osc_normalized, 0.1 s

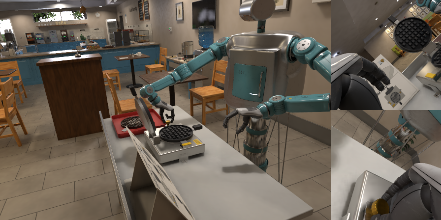R 472 -289 108, 0 0 -100, -80 60 0, 14, tips 15 27 125, 15 70 126, 6 43 74. L 409 134 188, 50 -29 -82, -71 41 -57, 58, tips 15 -10 124, 21 -83 125, 4 -83 126. Base. Camera 1175 740 652, -52 -78 -35, -81 58 -6

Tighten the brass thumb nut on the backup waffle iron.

[0.000, 0.000, 0.000, -0.002, 0.000, -0.335, 1.00, 0.000, 0.039, -0.005, 0.000, -0.038, -0.006, 0.000, 0.000, -0.012, 0.000, 0.000, 0.000, 0.000, 0.000, 0.000, -0.20, 0.000, 0.000, 0.000, 0.000, 0.000, 0.000, 0.000, 0.000, 0.000, 0.000, 0.000, 0.000]
